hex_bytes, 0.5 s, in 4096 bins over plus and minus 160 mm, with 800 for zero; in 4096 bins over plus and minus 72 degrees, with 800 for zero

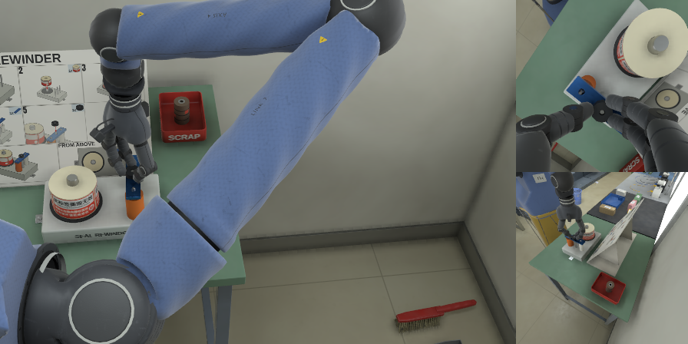R -194 1061 1028, 0 100 -1, -71 0 71, 18, tips 0 -24 175, 15 14 177, -15 19 178. Camera 1203, 5 71 70, 100 -7 0

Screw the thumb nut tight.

7F67FE8037FF7FF806D7A80069E88280091186880096187D
